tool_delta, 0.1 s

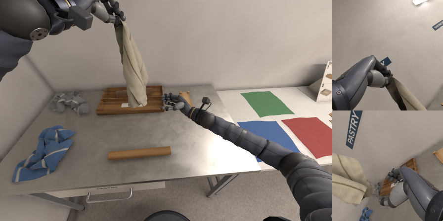R -12 421 464, -100 1 0, 0 0 100, 60, tips 15 9 124, 21 84 125, 4 84 126, -12 85 122, -28 86 109. L -135 80 451, 33 61 72, -26 79 -56, 0, tips 13 -41 124, 22 -50 125, 4 -51 126, -12 -47 121, -28 -49 109. Base. Head -6 46. Camera 1481, 0 72 70, 100 0 0

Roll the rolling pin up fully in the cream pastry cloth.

R501501502502501500498t500502501i500499500m500498500r500499500l500499500 L500500500500500500501t506470485i497517492m501511495l500500500 B500500500 E500501
